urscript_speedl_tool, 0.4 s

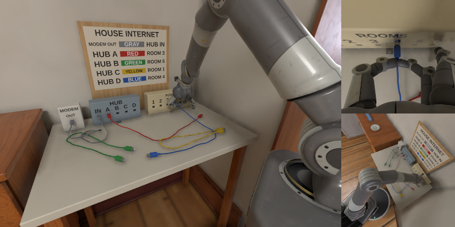R 48 357 885, -17 87 47, 92 -3 40, 0, tips 0 -14 158, 30 100 174, 0 7 160, -30 99 175. Base. Camera 1223, 0 42 91, 100 -1 0

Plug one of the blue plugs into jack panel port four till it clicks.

speedl(in_tool([0.032, -0.005, 0.020, 0.00, 0.00, 0.00]), a=5)
rq_move(255)
set_thumb([0.000, 0.000, 0.000])
set_index([0.000, -0.012, 0.005])
set_middle([0.000, -0.001, -0.003])
set_ring([0.000, -0.004, 0.001])
set_base([-0.001, 0.000, 0.001])
